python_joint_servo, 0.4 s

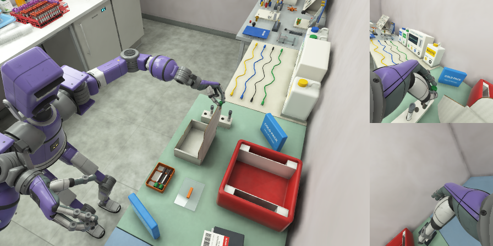R joints 113 57 -34 128 -130 93 -59, 529 -205 424, 72 58 -39, 65 -76 8, 96, tips 15 -12 123, 21 106 124, 4 106 125, -13 107 122. L joints 113 80 -82 86 55 -35 101, 643 506 169, 69 -37 -62, -50 -87 -4, 11, tips 15 -32 125, 24 -58 125, 6 -57 126, -10 -42 57. Torso joints 377. Base. Camera 839 -338 993, -27 59 -76, 91 42 0
right.servo_j([1.964, 0.999, -0.585, 2.234, -2.266, 1.616, -1.033])
right.gripper.move(0.096)
right.move_thumb(0.015, -0.012, 0.123)
right.move_index(0.021, 0.106, 0.124)
right.move_middle(0.004, 0.106, 0.125)
right.move_ring(-0.013, 0.107, 0.122)
left.servo_j([1.965, 1.393, -1.427, 1.502, 0.968, -0.614, 1.762])
left.gripper.move(0.011)
left.move_thumb(0.015, -0.032, 0.125)
left.move_index(0.024, -0.058, 0.125)
left.move_middle(0.006, -0.057, 0.126)
left.move_ring(-0.010, -0.042, 0.057)
torso.move(0.377)
base.move(0.000, 0.000, 0.000)

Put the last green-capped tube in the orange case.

left.servo_j([1.998, 1.515, -1.379, 1.886, 0.907, -0.873, 1.642])
left.gripper.move(0.000)
left.move_thumb(0.017, -0.050, 0.119)
left.move_index(0.022, -0.050, 0.123)
left.move_middle(0.006, -0.047, 0.121)
left.move_ring(-0.010, -0.042, 0.056)
